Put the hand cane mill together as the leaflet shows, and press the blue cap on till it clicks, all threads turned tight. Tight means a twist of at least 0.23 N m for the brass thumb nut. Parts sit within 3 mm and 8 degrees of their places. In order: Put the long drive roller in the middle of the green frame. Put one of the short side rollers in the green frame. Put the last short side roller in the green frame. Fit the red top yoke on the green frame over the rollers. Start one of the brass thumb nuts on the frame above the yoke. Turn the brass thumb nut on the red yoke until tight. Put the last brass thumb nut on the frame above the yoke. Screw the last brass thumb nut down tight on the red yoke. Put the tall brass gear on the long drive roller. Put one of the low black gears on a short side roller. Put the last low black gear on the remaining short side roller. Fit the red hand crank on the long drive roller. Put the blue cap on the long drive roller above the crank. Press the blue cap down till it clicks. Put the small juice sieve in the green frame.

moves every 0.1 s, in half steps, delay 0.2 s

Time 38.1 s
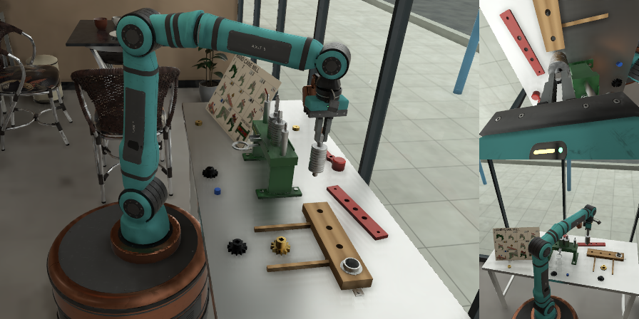C530 R563641526500600501402500479011

R462390581500492498500
R461392581499492498500
R459394586499492498500
R457398588501492498500
R454402593501492498500
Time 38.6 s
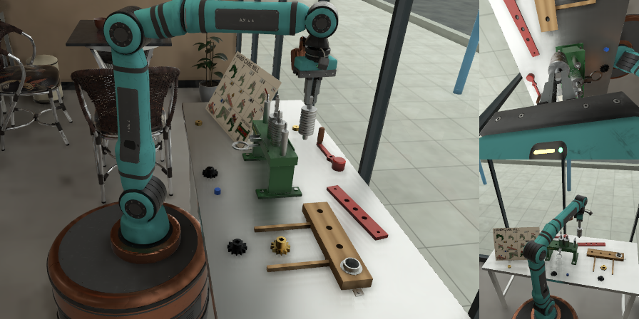C530 R555619543499600501404500473011

R455408595500490500500
R455412597498490499500
R453416596500490500500
R455432592501490498500
R458454587501490498500
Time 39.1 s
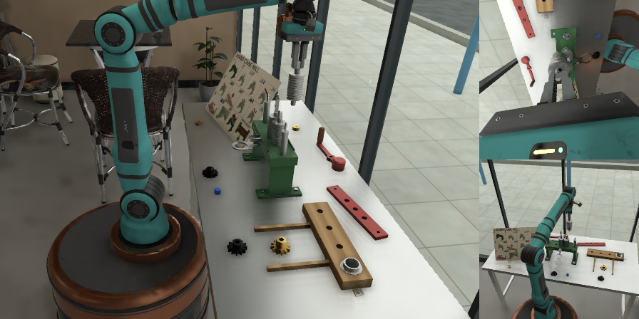C530 R546600562499600500406500467011

R465490574501492498500
R471524562500494500500
R479564545500496500500
R483594536
R484614528500498500500
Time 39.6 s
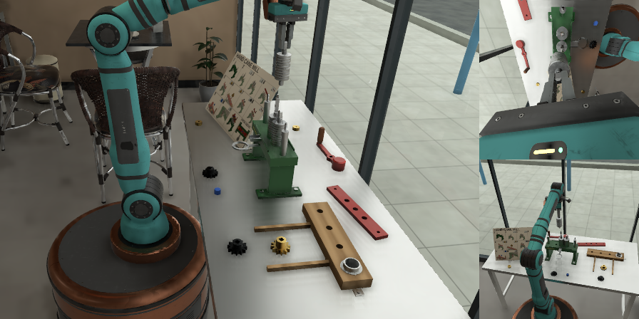C530 R537594580500600501408501461011

R486620522
R489620519499498502500
R491612516499498502500
R493596510
R494576504
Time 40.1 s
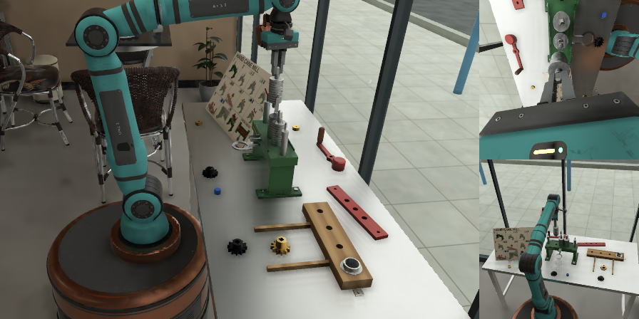C530 R535615586501600500409501460011

R496550500
R496530500
R497510501
hold
hold
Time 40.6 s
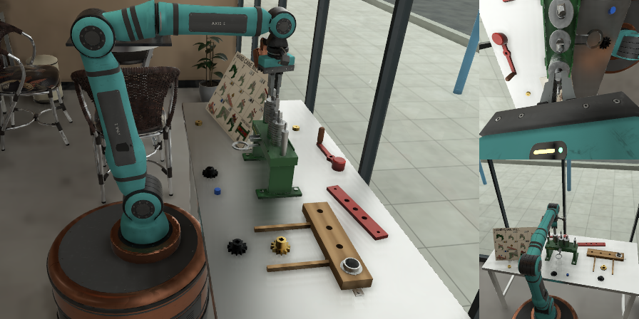C530 R534634587500600500409500459011

R498492499
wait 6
R499492497
hold
hold
hold
hold
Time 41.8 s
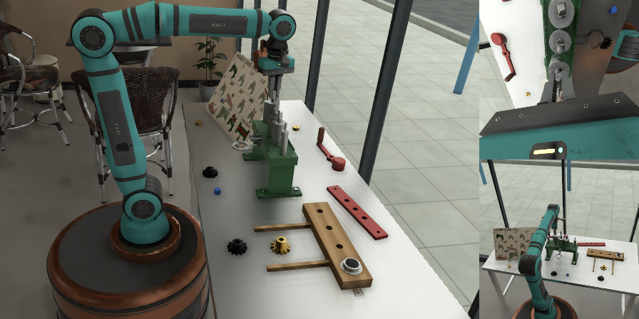C530 R534636587500600500409500459011

R497492497
R496494494
R496498494
R495502496
R496504498
R498506499
R498504499
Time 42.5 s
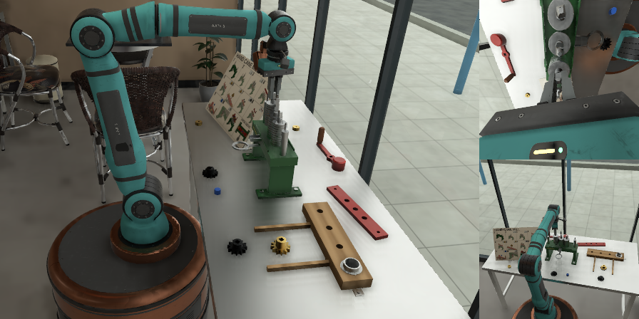C530 R534637586500600500409500459011

R498504499
R498504499
R498506499
R498506499
R498506499
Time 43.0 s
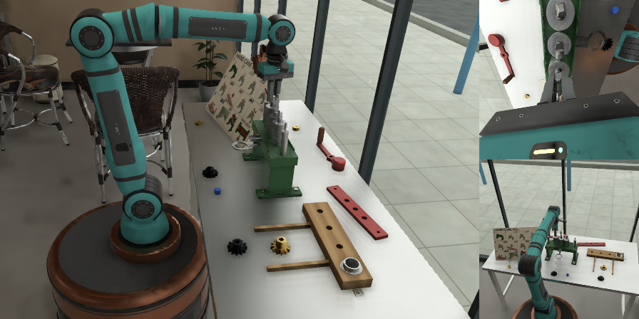C530 R534640586500600500409500459011

R498504499
R498504499
hold
hold
hold
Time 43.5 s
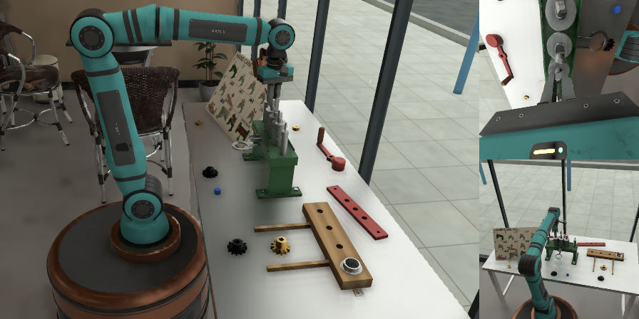C530 R534643586500600500409500459011

R497502501500500500514
hold
hold
hold
R498498499
R498498499
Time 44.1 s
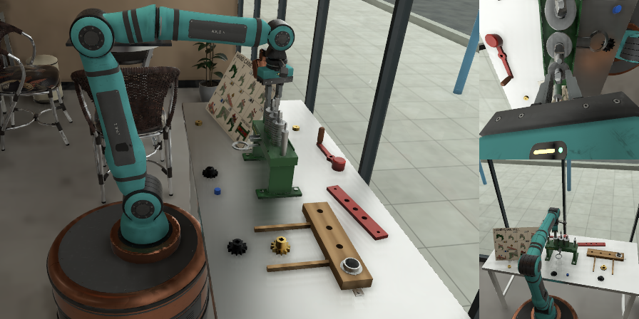C530 R534644586500600500409500459025

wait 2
R498486499
R498472499500500500540
R498450499500500500540
R499436497501500498533
R506422492
R517416481500502500500
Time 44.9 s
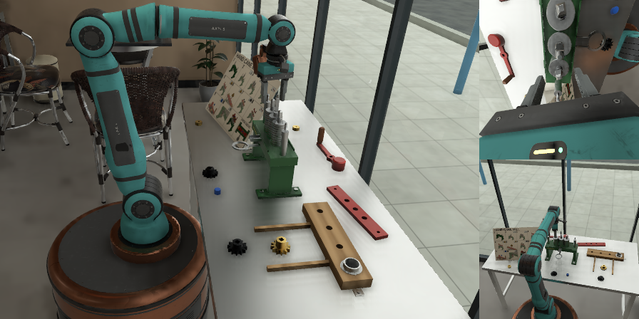C530 R534639586500600500409500459068

R535418466
R548428451
R555452446
R552476446500502500500
R545508452
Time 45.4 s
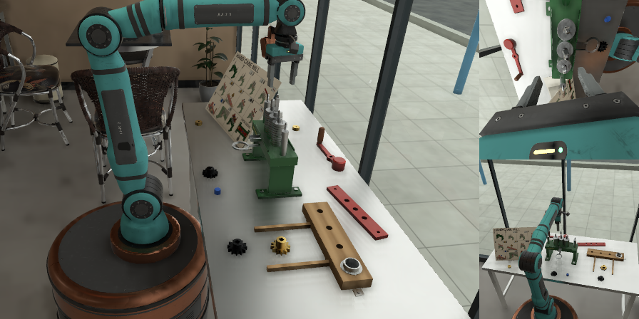C530 R540622580500600500409500460070

R543530456
R547558453
R557576444498502499500
R564590438
R568596433
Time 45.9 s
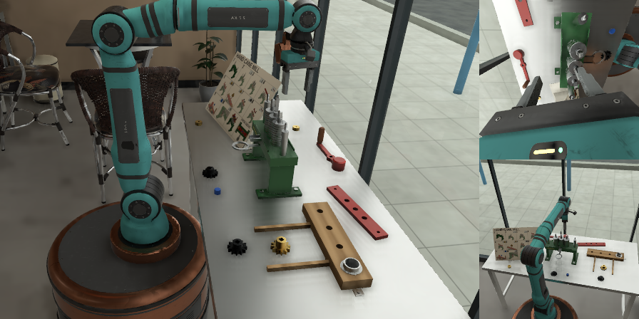C530 R551627570500600501408500460070

R565596434501502498500
R565596432
R565596434
R568596435498502499500
R568596435
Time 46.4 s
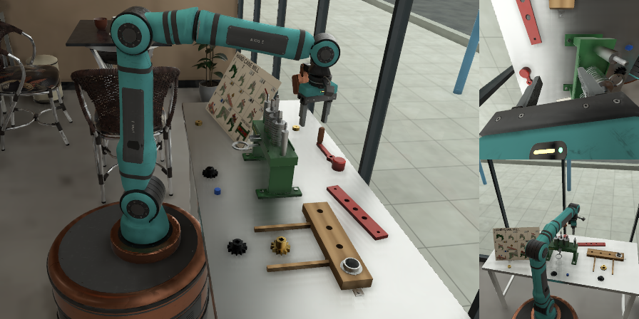C530 R565648556500600501408500462070

R568596435498502499500
R566596434
R565594434500502500500
R565594434
R567594434498504499500
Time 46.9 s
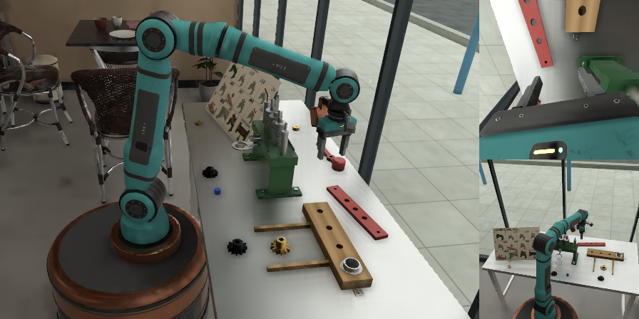C530 R580669542500600501407500463070

R565592438
R561586442
R552572449
R542558458
R528540472
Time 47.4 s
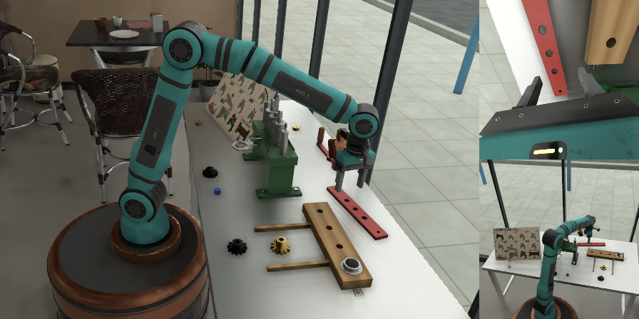C530 R594689528499600500406500465070

R517526483501502498500
R508512490
hold
R500498500
hold
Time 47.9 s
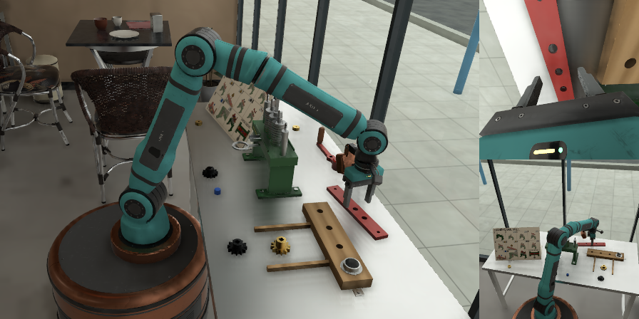C530 R600697522500600501406500465070

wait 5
R499496504
hold
hold
hold
hold
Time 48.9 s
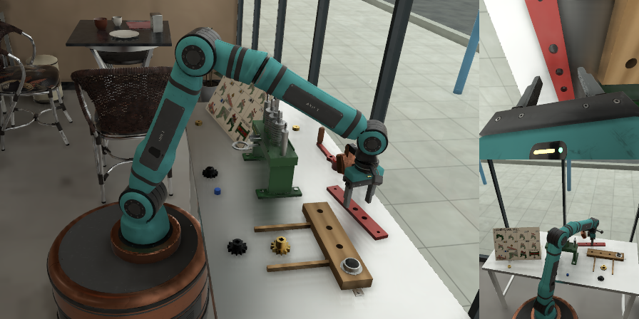C530 R600697523500600501406500465070

R497504501
R497514503
R497528503498498499500
R497536503
R497534501
R497524501
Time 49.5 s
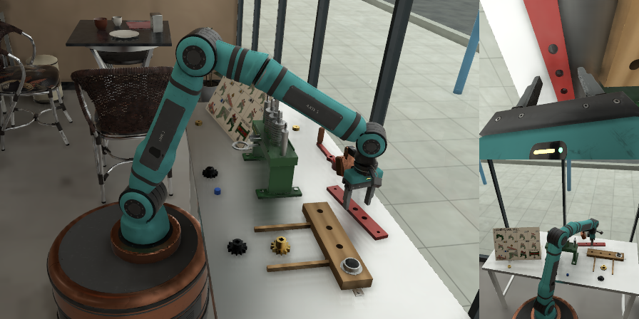C530 R600700523500600500406500465070

hold
R497502501
hold
R499498502500500500462
hold
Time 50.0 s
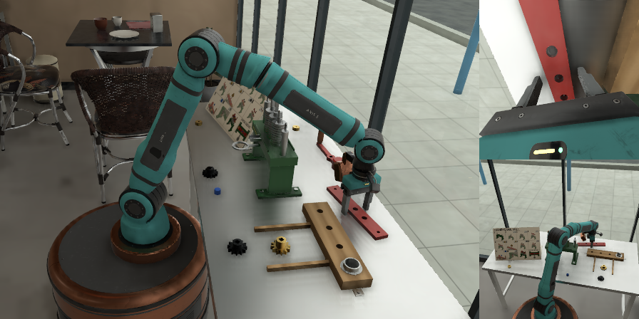C530 R600704523500600500406500465070

hold
hold
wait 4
R497484501500500500500
R497468503
R491438507
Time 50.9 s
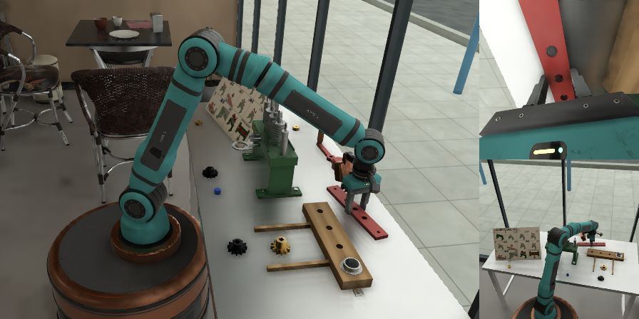C530 R600704523500600500406500465044

R479410516500502500500
R460388532498504499500
R443382545500506500500
R431384556500506500500
R429388557500506500500
